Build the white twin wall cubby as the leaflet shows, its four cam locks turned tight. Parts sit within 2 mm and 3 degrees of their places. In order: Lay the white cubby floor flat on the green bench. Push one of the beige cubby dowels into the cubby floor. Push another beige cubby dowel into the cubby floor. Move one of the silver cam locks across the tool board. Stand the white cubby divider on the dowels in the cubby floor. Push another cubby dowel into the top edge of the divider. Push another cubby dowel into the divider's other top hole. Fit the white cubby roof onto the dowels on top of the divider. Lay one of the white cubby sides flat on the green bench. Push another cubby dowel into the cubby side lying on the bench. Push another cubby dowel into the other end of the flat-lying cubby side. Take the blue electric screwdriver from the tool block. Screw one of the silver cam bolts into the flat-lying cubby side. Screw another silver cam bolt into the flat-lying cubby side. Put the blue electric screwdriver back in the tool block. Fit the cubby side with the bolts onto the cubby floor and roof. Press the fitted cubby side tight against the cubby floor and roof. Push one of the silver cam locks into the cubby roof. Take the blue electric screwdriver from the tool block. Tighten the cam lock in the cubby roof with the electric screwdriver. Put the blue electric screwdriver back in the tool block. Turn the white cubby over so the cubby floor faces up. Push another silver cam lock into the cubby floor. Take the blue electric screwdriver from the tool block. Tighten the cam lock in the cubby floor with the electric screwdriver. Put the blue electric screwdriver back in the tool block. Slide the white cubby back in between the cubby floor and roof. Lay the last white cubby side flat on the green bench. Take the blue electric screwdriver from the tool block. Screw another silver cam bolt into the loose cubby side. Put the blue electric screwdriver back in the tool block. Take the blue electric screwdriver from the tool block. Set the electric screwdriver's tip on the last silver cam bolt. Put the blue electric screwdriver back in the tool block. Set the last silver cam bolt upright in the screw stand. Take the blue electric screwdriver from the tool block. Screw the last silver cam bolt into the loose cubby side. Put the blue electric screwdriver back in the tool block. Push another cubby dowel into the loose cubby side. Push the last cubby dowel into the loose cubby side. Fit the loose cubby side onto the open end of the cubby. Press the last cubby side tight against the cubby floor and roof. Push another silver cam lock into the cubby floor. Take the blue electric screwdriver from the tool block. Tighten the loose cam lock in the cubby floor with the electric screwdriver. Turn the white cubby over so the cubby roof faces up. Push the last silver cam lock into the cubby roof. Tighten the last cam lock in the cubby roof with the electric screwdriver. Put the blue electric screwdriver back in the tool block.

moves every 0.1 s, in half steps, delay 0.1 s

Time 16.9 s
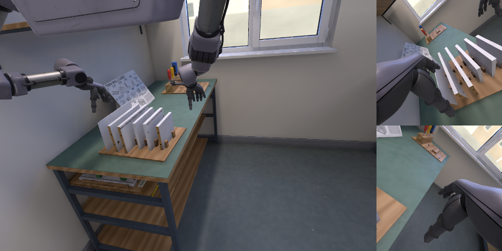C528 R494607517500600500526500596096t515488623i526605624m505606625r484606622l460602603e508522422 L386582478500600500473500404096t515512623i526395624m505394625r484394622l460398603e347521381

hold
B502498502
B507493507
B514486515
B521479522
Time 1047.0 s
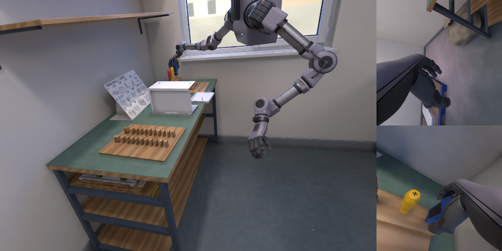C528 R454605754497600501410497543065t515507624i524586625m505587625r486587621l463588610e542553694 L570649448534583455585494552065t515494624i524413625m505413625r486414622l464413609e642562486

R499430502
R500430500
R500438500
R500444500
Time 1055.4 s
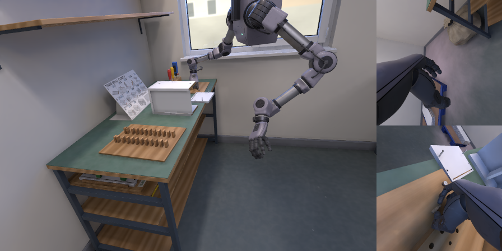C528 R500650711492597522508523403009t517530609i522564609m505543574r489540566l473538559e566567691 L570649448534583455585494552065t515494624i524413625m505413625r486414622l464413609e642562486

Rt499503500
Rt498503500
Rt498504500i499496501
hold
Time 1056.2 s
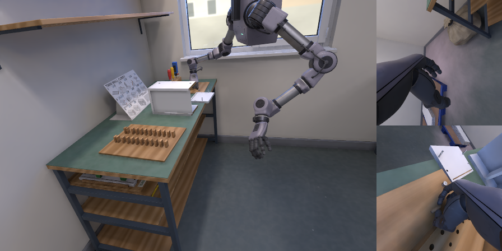C528 R500650711492597522508523403003t517535608i522561609m505543574r489540566l473538559e565568691 L570649448534583455585494552065t515494624i524413625m505413625r486414622l464413609e642562486

Rt499503500
Rt500503500i500495500
Rt500503500
Rt500503500
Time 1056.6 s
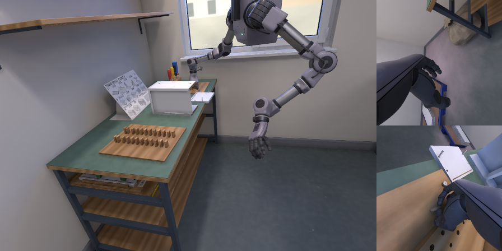C528 R500650710492597522509522403000t516538609i522559610m505543574r489540566l473538559e565568691 L570649448534583455585494552065t515494624i524413625m505413625r486414622l464413609e642562486

Rt500503500i500495500
Rt500504500
hold
Rt500500499i500498499
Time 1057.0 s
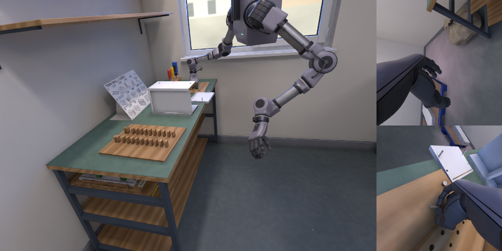C528 R500650710492597522509522403000t516541609i522558610m505543574r489540566l473538559e565568691 L570649448534583455585494552065t515494624i524413625m505413625r486414622l464413609e642562486

Rt501503497i500495497m500500498r500500498l500500499
Rt501506495i499492496m500500497r500500497l500500497
Rt501507496i499491496m500500497
Rm500500497r500500497
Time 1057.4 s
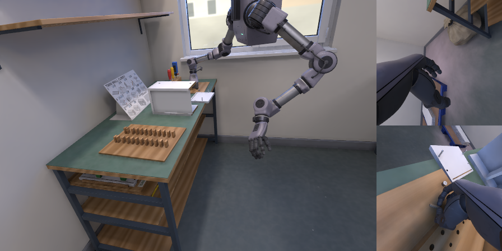C528 R500650711492597522509522403000t516541608i522558609m505543572r489540564l473538558e565568691 L570649448534583455585494552065t515494624i524413625m505413625r486414622l464413609e642562486

Rm500500497r500500497l500500498
Rm500500497l500500498
Rm500500497r500500497l500500498
R500504506m500500497l500500498
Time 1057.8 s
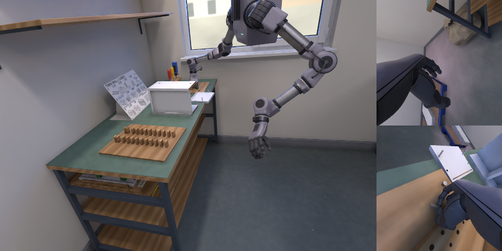C528 R500650711492597522509522403000t516541608i522558609m505544568r489540561l473538555e565568691 L570649448534583455585494552065t515494624i524413625m505413625r486414622l464413609e642562486

R500492504m500500497r500501497l500501498
R500478504
R501468503m500500497r500501498l500501498
R500466500
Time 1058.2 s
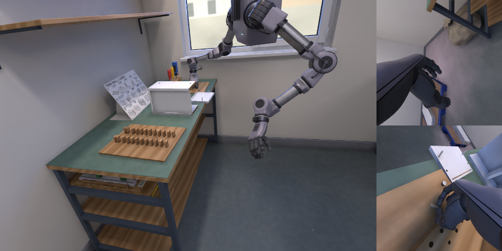C528 R500647711491597523508524403000t515540608i522557610m505544565r488541557l473538553e567565694 L570649448534583455585494552065t515494624i524413625m505413625r486414622l464413609e642562486

R500474500
R500484500m500501499r500501499l500501499
hold
hold
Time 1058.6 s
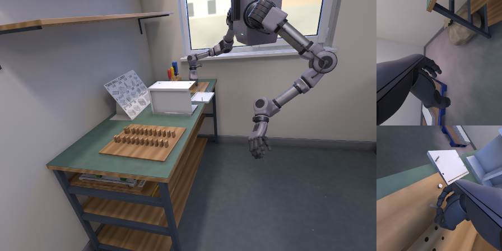C528 R500642711491597523508524403000t515540608i522557610m505544563r488542556l472539551e569563696 L570649448534583455585494552065t515494624i524413625m505413625r486414622l464413609e642562486

R500500500
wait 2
R487478469494500510500
R475456435489500521500
R474448422487500525500
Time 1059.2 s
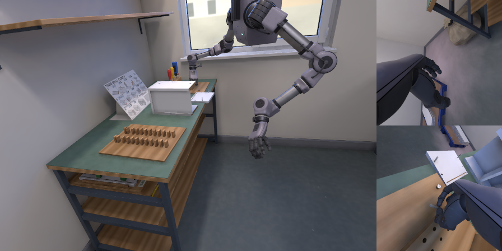C528 R498639707486597520507521403000t515540608i522557610m505545563r488542556l472540551e573559699 L570649448534583455585494552065t515494624i524413625m505413625r486414622l464413609e642562486

R474446416485498526500
R471446414483498525500
R471448419483498525500
R471446419485498526500
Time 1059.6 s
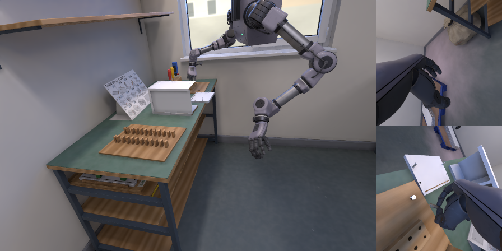C528 R491627689469594511505513401000t515540608i522557610m505545563r488542556l472540551e578548706 L570649448534583455585494552065t515494624i524413625m505413625r486414622l464413609e642562486

R471446419485498526500
R469448418485500526500
R471450419485500526500
R471448419485498526500
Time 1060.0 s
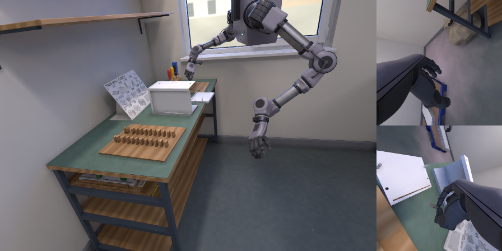C528 R485616671452588501504503400000t515540608i522557610m505545563r488542556l472540551e579542709 L570649448534583455585494552065t515494624i524413625m505413625r486414622l464413609e642562486

R471448419484498528500
R470450421485498526500
R470450421485498526500
R469450418485498526500
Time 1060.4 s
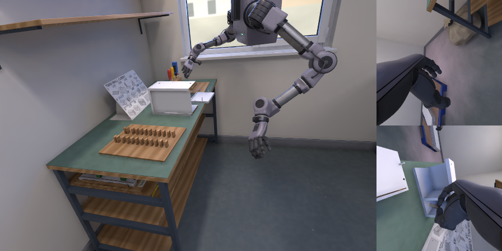C528 R478604654436576491505493400000t515540608i522557610m505545563r488542556l472540551e580549705 L570649448534583455585494552065t515494624i524413625m505413625r486414622l464413609e642562486

R470452421487498527500
R469450418487500527500
R470450421485500526500
R470450421485498526500
